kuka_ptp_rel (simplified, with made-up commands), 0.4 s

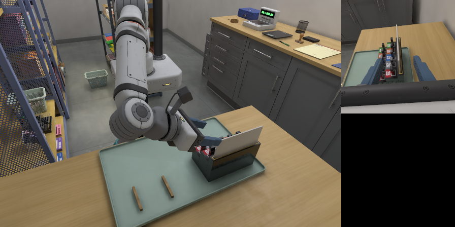R joints 15 56 57 57 94 61, 732 18 1092, -6 88 -48, 100 6 -1, 60. Torso joints 552. Base. Camera 1066 -228 1460, -73 30 -61, 36 93 2

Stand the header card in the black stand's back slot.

END
